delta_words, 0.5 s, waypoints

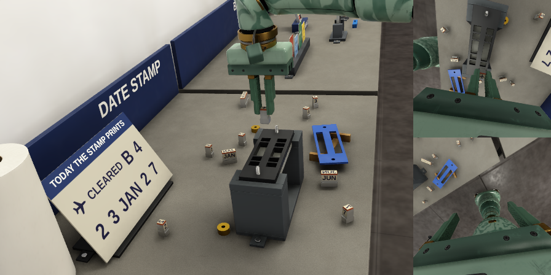R 439 172 956, 0 100 0, 60 0 80, 110. L 63 339 731, 0 100 -1, -92 1 39, 13. Base. Camera 535, -7 47 88, 99 14 0

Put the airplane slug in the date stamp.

R up 1 near 1 tipaway 0 L left 1 down 6 away 1 ccw 2 close 6
